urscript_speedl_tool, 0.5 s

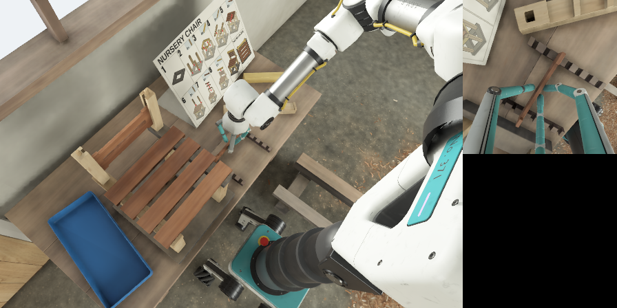R 73 964 459, -2 100 1, 80 2 -60, 18, tips 0 -19 199, 12 8 199, -11 7 199. Base. Camera 966, 7 92 40, 100 -8 0

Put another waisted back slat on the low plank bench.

speedl(in_tool([-0.004, -0.003, -0.048, 0.00, 0.00, 0.00]), a=5)
rq_move(221)
set_thumb([0.000, 0.005, -0.001])
set_index([0.000, -0.002, 0.000])
set_middle([0.000, 0.000, 0.000])
set_base([0.000, 0.000, 0.000])
